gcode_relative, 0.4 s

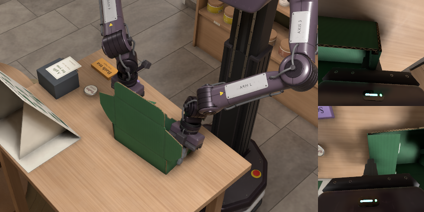R 465 -123 103, 0 1 -100, 0 100 1, 0. L 475 113 19, 38 0 -92, 0 100 0, 9. Base. Camera 1365 726 1385, -55 -43 -72, -64 76 3

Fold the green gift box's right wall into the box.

T1 G91 G1 X-0.4 Y6.8 Z0.4
T2 G91 G1 X0.0 Y0.0 Z0.0 A0.0 B0.0 C0.0 S8.1
